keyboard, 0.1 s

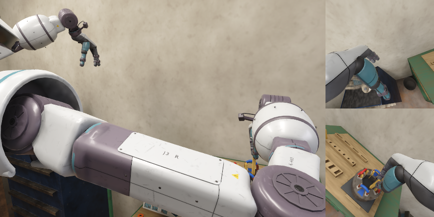R 363 362 822, 0 100 7, 23 -6 97, 0, tips 21 44 153, 24 69 155, 9 55 79. L -413 -11 1264, 0 100 0, -30 0 -95, 119, tips 21 14 152, 30 -130 154, 6 -130 154. Base. Camera 582, -1 20 98, 100 3 0

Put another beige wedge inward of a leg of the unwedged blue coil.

R> a1 f1
